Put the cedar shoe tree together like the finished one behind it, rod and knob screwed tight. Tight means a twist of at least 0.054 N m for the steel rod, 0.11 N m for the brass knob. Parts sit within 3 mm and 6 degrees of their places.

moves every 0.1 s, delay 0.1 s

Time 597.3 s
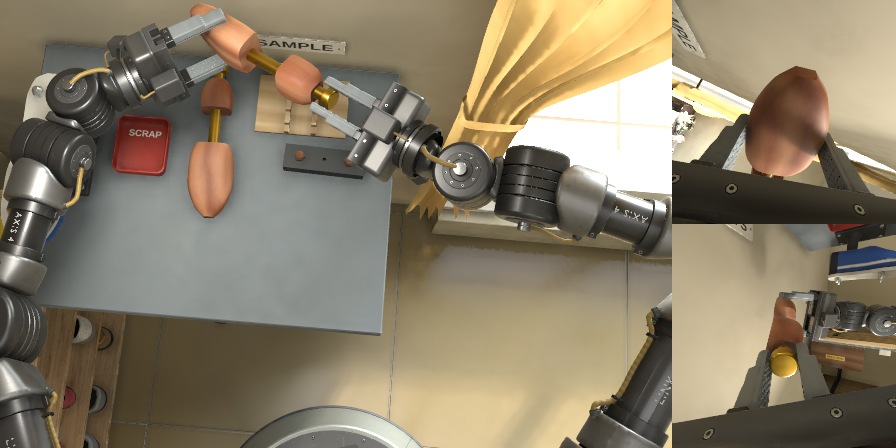C577 R500742352420523556449525418027e617723296 L469751377589497545486403521070e400748277

R500499499465510525500e501504500
R500500499481505514500 L500499499502499498500
R500499500494502504500
L500498500501499497500
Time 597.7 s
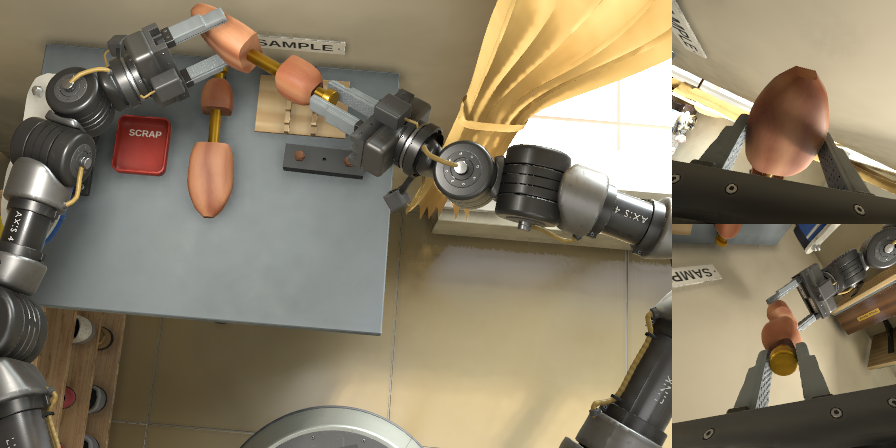C577 R500742352420523556440460430026e617725297 L469751377589498545487403521070e400749277

hold
hold
R500500499
R500500499499500501512
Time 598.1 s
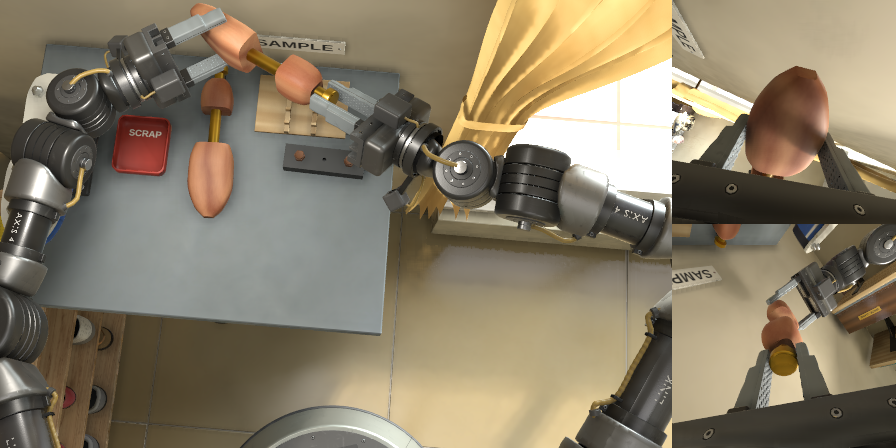C577 R500742352420523556440460431026e617725297 L469751377589497546486403521070e400749277

hold
hold
hold
R500500499500500500536
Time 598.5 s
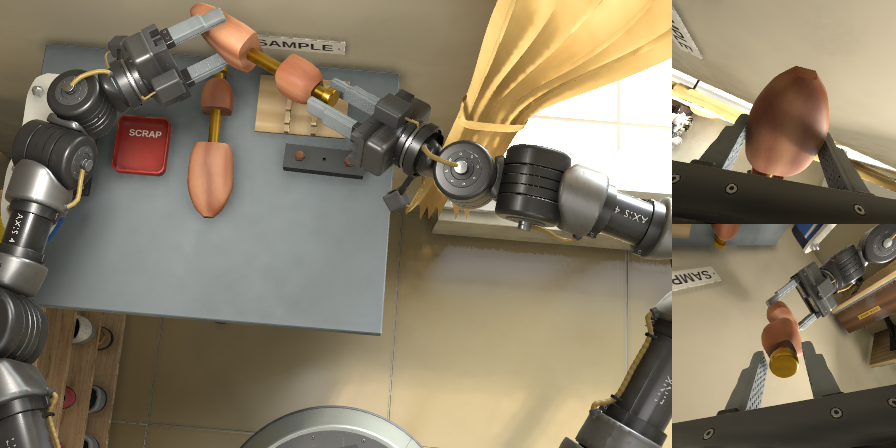C577 R500742352420523556440459431038e617725297 L469751377589495546485403520070e400750277

R500500499504499497500
R500499499510497493500 L500499499499500500500
R500499499520494486500
R500499500529492479500
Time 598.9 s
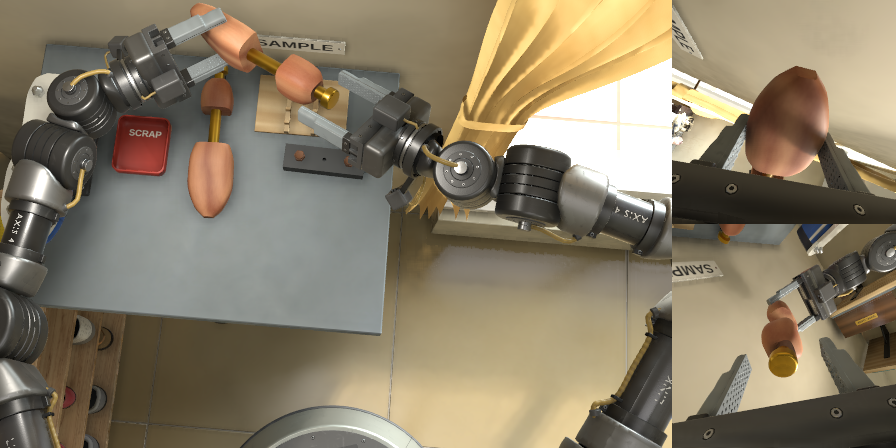C577 R500742352420523555440470426074e617725297 L469751377589496546485403520070e400749277

R500500500537490474500e499491499
R500500499540489472500
R500499499541488471500
R500499499541488470500
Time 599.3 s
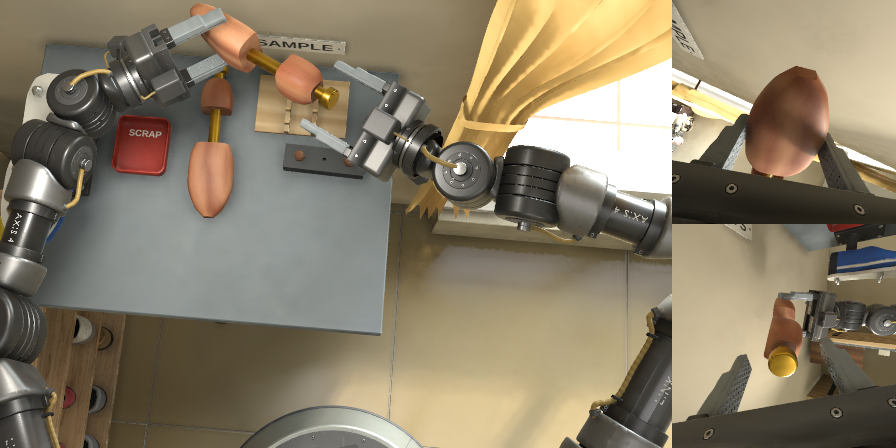C577 R500742352420523556453534419074e616722296 L469751377589496546486403520070e400749277

R500500500541488470500
R501501501540489471500e498491499 L501500499
R505504504534494473500 L504503498499497499500
R509508507526501475500 L508506496499493499500
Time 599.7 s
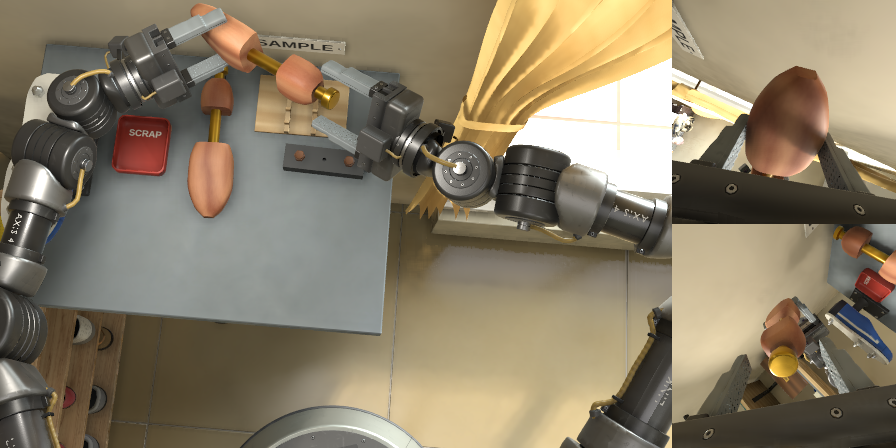C577 R500742352421523556490586450074e616719296 L470751377588496546485403520070e400749277

R513513512517509479500 L513509492500489499500
R516518515510516483500 L518512489500486499500
R518521516506520486500 L521514488500484499500
R519520515505522488500e472483510 L522514488500484499500
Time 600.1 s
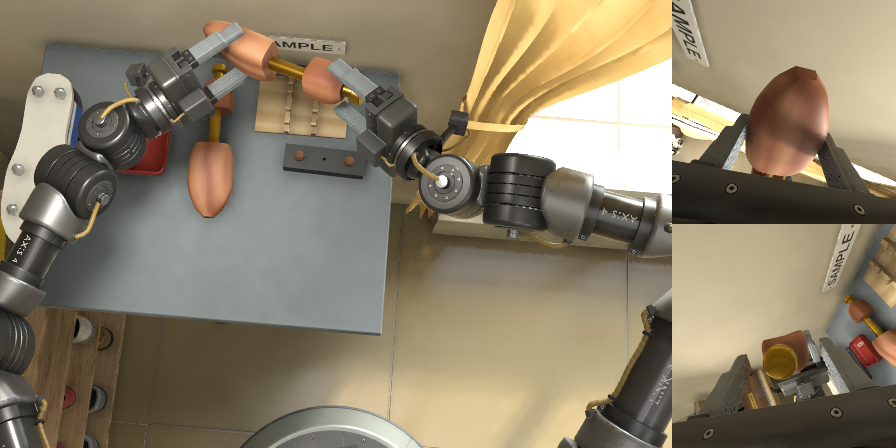C577 R505747357435529570510595470074e613715297 L475755375581497559483403518070e395755273

R519519513505521489500e465482512 L521514488500484499500
R516515510505519491500 L518512489500486498500
R511511506504514494500 L513509492500490498500
R507506503502509496460 L508505495500494499500
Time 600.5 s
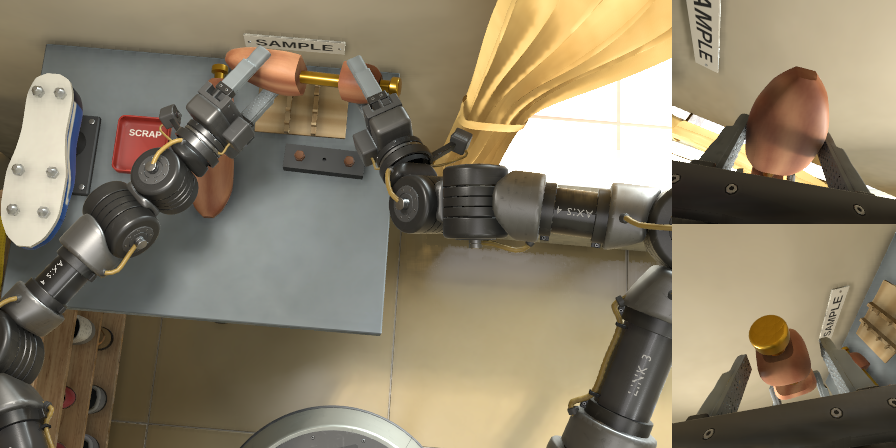C577 R513756363465531588517595474074e601709301 L484762370564497577479403514070e395763271

R504503501501505498460 L504501498
R501500500500502500460 L502499499
hold
R500500500500500500460
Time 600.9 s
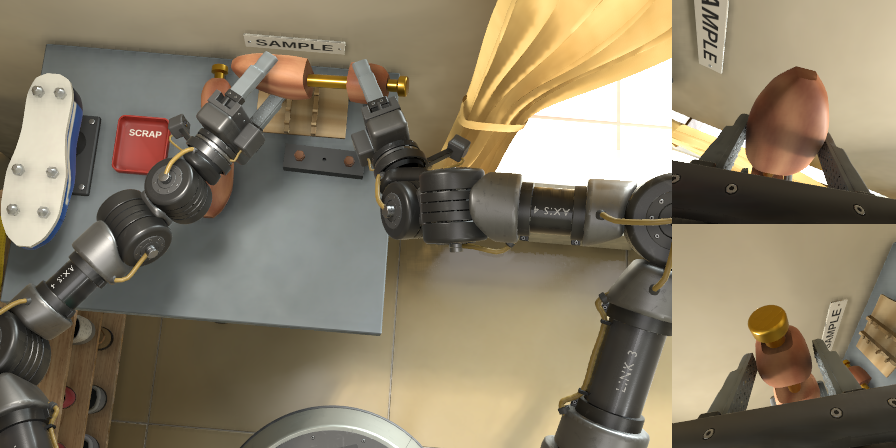C577 R514757364471530591518595474053e594708303 L485763369561497579479403513070e396766271

R500500499500500500460
R500500499500500500490
R500499499500500500490
R500499500500500500490
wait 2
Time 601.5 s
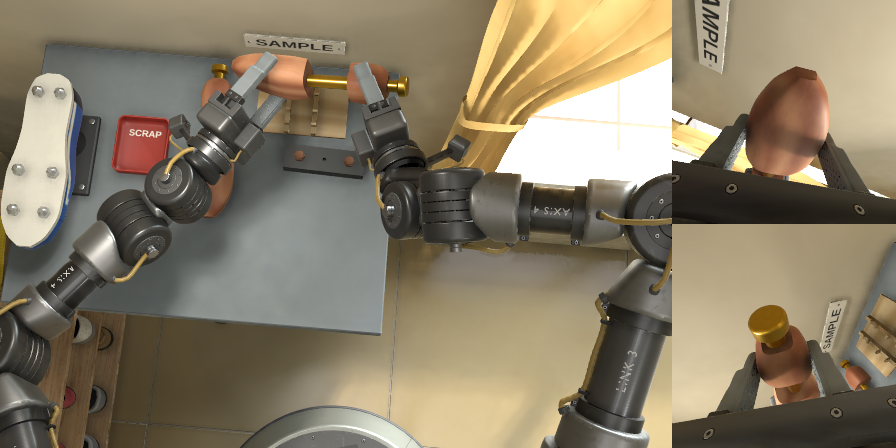C577 R514757364471530591518595474049e594708303 L485763369561497579479403513070e396766271

R500500499
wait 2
R502501496498500500500 L502500497498500499500
R505504492495501501500 L505502493495501500500e497492501
R511508486491503504500 L511506487490503502500
R515513480487504505500 L515509481485504504500
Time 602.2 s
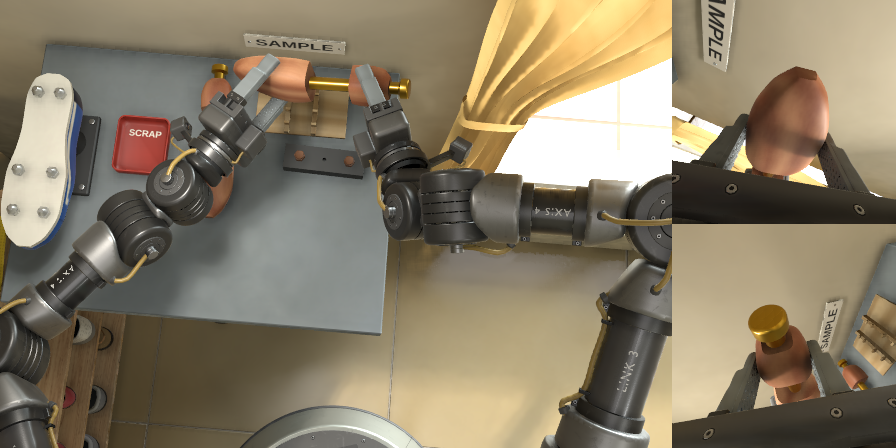C577 R515758362471533590517594471049e595707302 L486764368561500579479404516070e396764271

R518517475483504506500 L518512476482504506500
R519519471481504507500e513491491 L519514473480505506500
R517520470480505507500 L517516471478505506500
R514521470480504507500 L514517471478505506500
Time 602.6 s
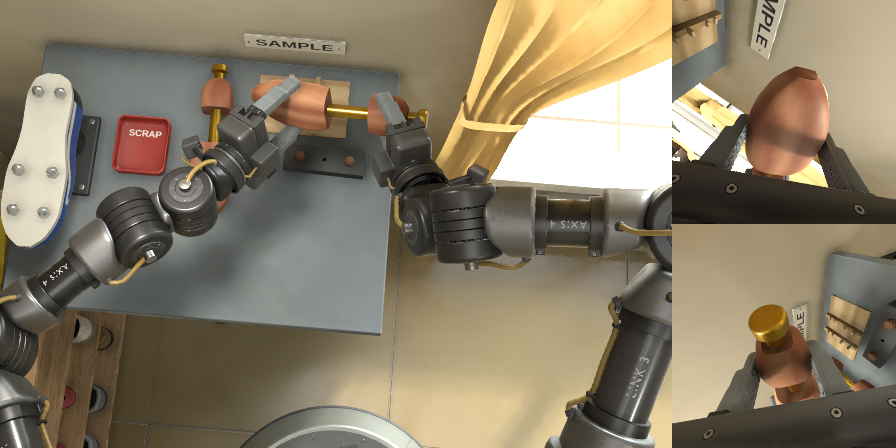C577 R522764353473550582507586450049e599704300 L493769359565524572490409540070e395756273

R509523469480504507500 L509518471478504507500
R506524469480504508500 L506520471478504507500
R501524469481503508500 L501520471478503507500
R497525469481503507500 L496522470478503507500
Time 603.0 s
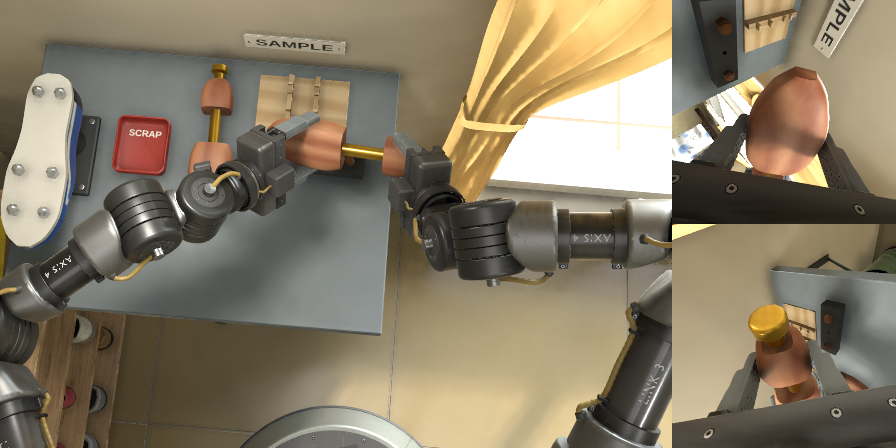C577 R527774340471568567495569428049e604704298 L498777347565551556502425566070e399746277

R492527469481502507500e503508502 L492523470478502507500
R489527469481502507500 L488524471478502507500
R486527470481502507500 L485524471479501507500
R484527470482502507500 L483524472481501506500
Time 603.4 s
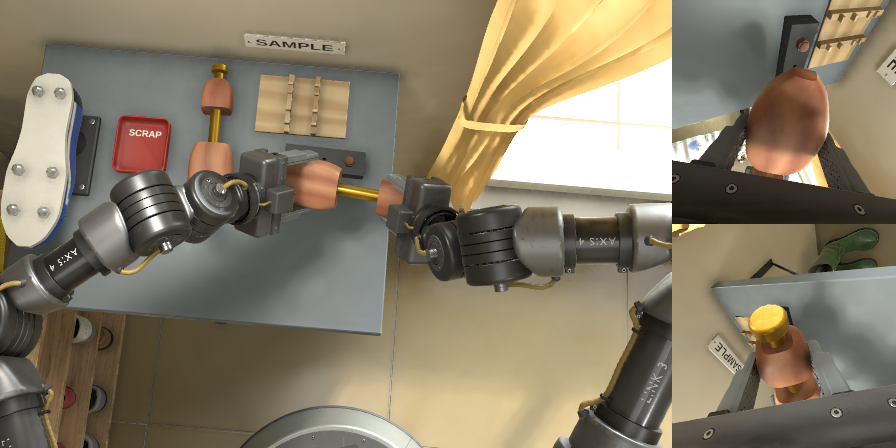C577 R525783329466579550487549414049e606708298 L496786336561570536512446584070e402740278

R481527471483501507500e498512506 L481524472481501506500e502495501
R479526472484501506500e493520509 L479524473481500506500
R478525473484501506500e492525510 L478523474482500507500
R479525474485501506500e493526509 L479524476484500506500
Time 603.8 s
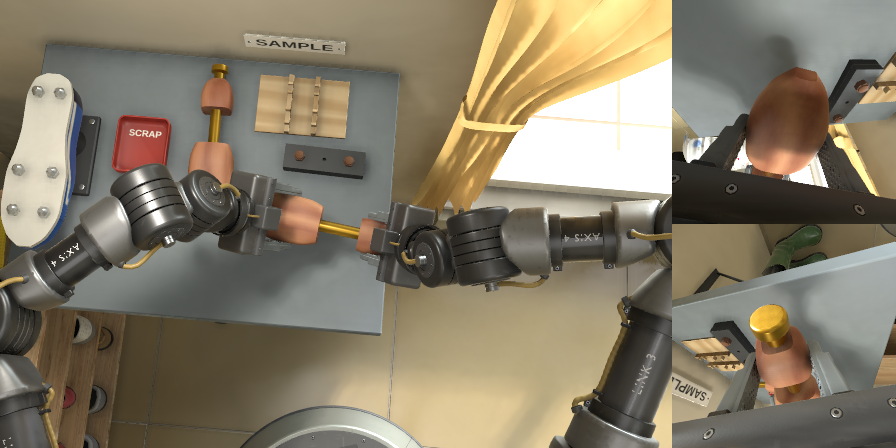C577 R517796316458586528480521404049e604716302 L488797322553584510519476595070e402739278

R483525479488500505500e494522507 L482524480486500505500
R487525483491500504500 L486524484489499504500
R492522490494500502500 L491522491494499502500
R496519495497500501500 L496520496497499501500
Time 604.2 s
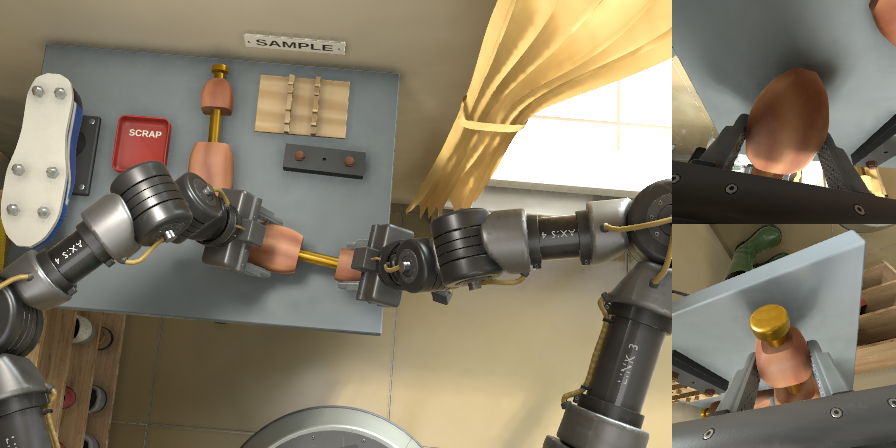C577 R510807307452587513478502402049e601726305 L480807314547588492522497598070e402741278

R499514498 L498515499
R500509499 L500510500
R501504499 L500505500
R501503499501500500525 L500504500501499501526
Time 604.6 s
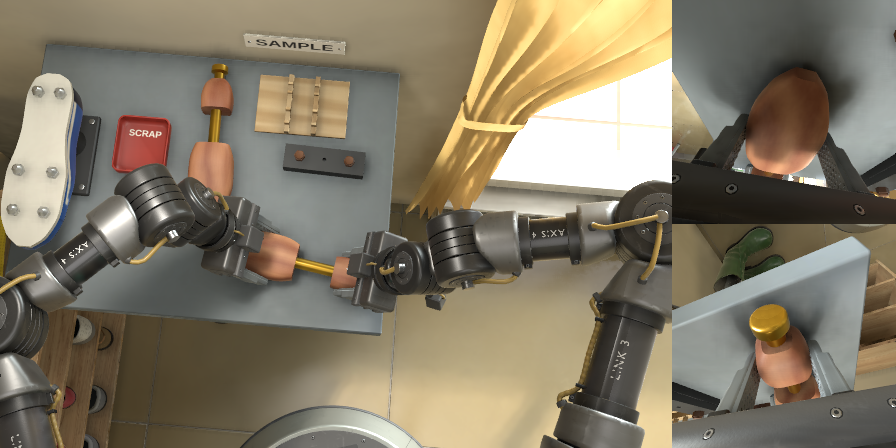C577 R508813306451587510478499402049e600732306 L479813312546588489522500598070e403745278

hold
hold
hold
hold
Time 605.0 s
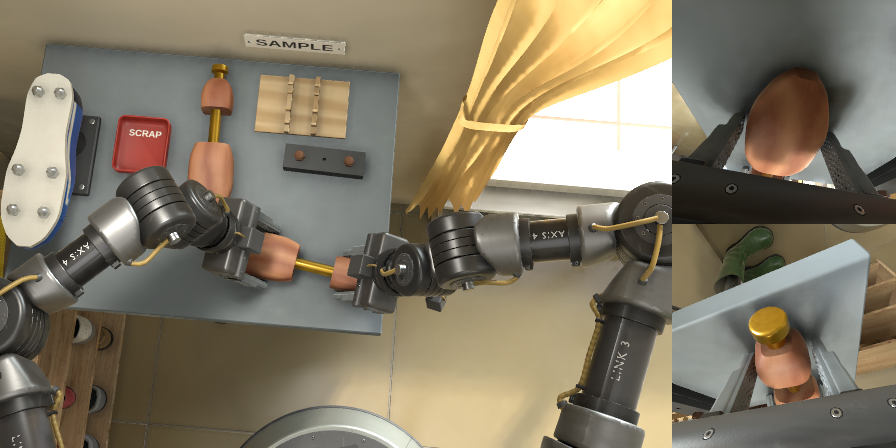C577 R509814305451587511478500402064e600733306 L479814313545589491521500598089e403745278

hold
hold
R500500500
hold
hold
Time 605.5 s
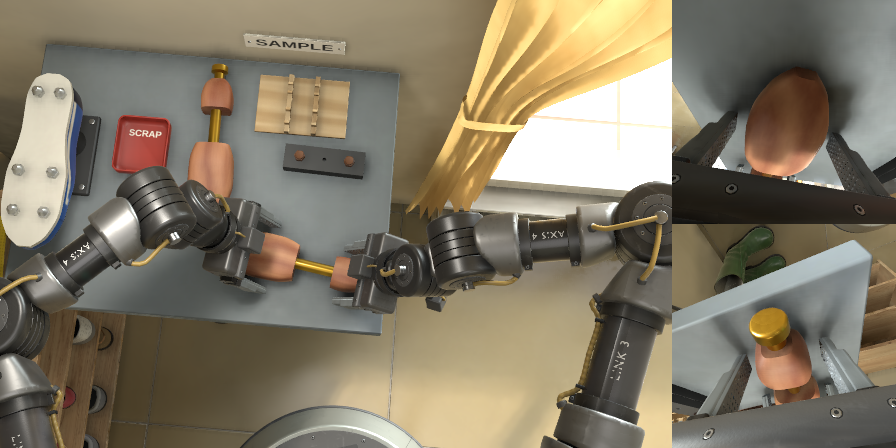C577 R509814305451587511478500402074e600733306 L479814313545589491521500598096e403745278

hold
hold
R500500501 L500501500
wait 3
R502496499 L498496500
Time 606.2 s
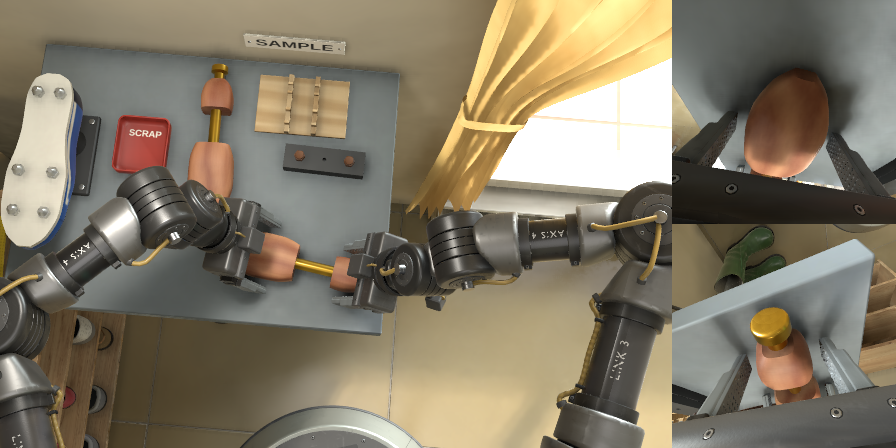C577 R508814306451587511478500402074e600733306 L479815313545589491521500598096e403745278

R504492499 L496491501
R508483498 L493483502
R511475498 L490475502
R512465497 L489465502e491467497
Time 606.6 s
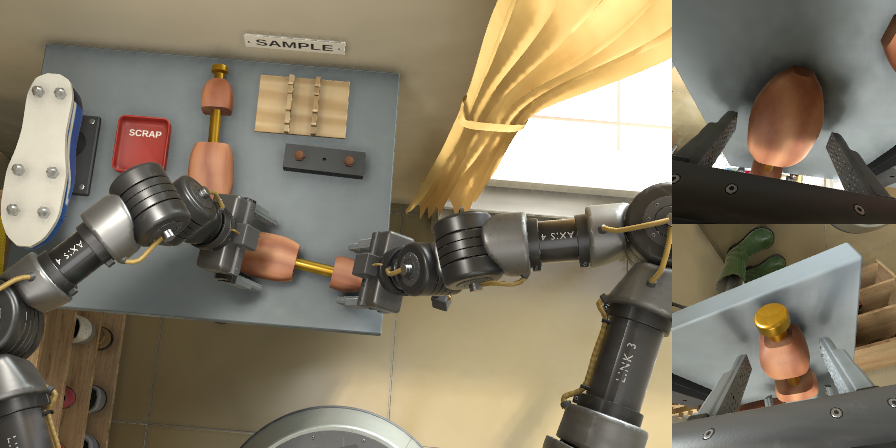C577 R511809305451586511478500402074e602730305 L477810313545589491521500598096e402743278

R511459497 L490458502
R510457497e512465487 L490455502e495463496
R509459498 L491458501e498464495
R506469499 L494469501e498470495
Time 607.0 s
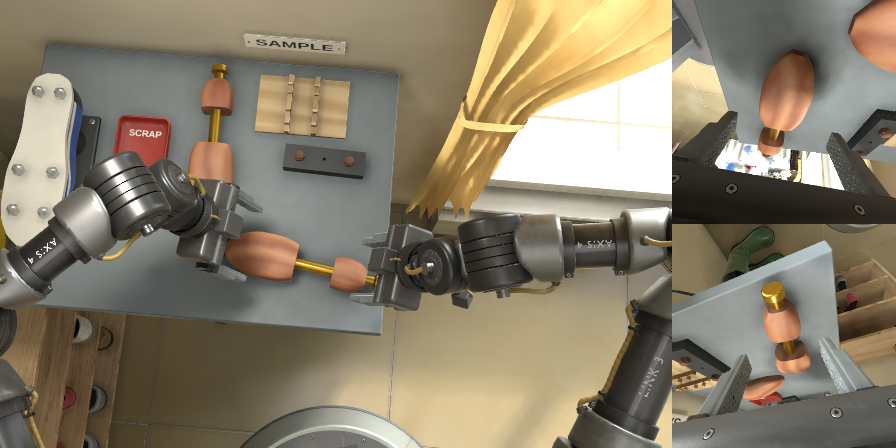C577 R516792304451586511478500402074e608718300 L473793314545589491521500598096e399730277

R504480499 L496481501e500483497
R502491500 L498491501
hold
hold
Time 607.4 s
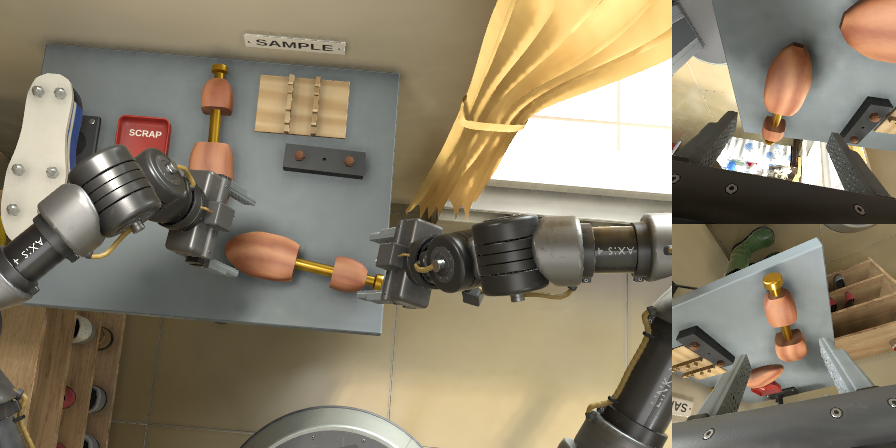C577 R517785304451587511478500402074e611711296 L471785314545589491521500598096e398721275

hold
hold
hold
hold
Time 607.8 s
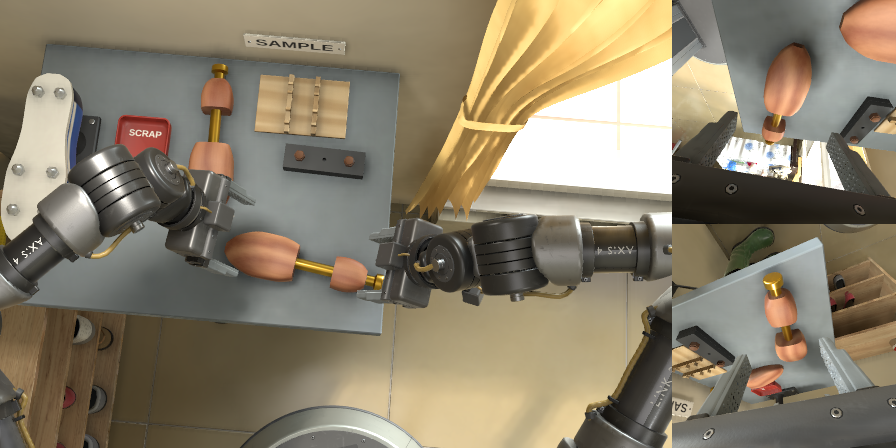C577 R517785304451587511478500402074e611711297 L471785314545589491521500598096e398721275

hold
hold
hold
hold
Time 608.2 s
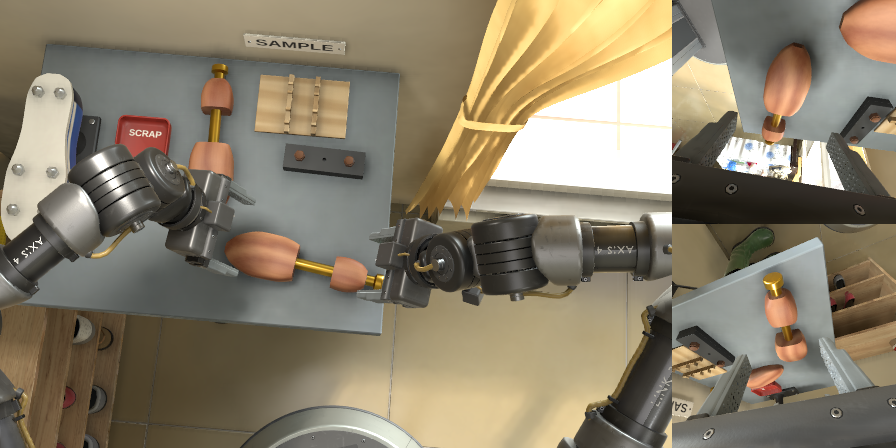C577 R517785304451587511478500402074e611711297 L471786314545589491521500598096e398721275

done
